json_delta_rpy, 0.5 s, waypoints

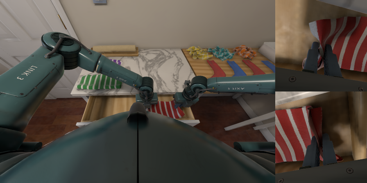R 356 -245 787, -1 9 -100, 2 -100 -9, 8. L 351 -56 787, -1 -10 -100, 3 -99 10, 12. Base. Head 0 54. Camera 102 0 1301, 58 0 -81, 0 -100 0

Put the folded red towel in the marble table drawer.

{"right": {"position": {"x": 2.3, "y": -1.5, "z": -22.7}, "rotation": {"roll": 0.7, "pitch": -0.2, "yaw": -0.2}, "grip": 0.06}, "left": {"position": {"x": 2.2, "y": 0.9, "z": -22.7}, "rotation": {"roll": -1.2, "pitch": -0.2, "yaw": 0.0}, "grip": 0.08}, "base": {"forward": 0.3, "left": -0.2, "turn_left": 0.0}}
